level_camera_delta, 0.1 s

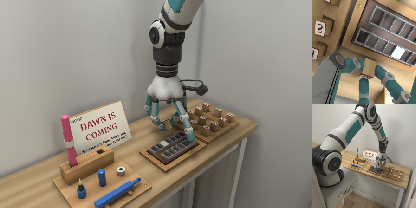R 35 371 614, 2 100 -2, -98 2 -20, 27, tips 0 -14 144, 111 -36 130, 15 14 148, -17 23 147, -112 -36 129. Base. Camera 420, 0 45 89, 100 -1 0

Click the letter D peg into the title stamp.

R497498501502517501485t500503499i501500500m497494497r500500500l501500500 B500500500
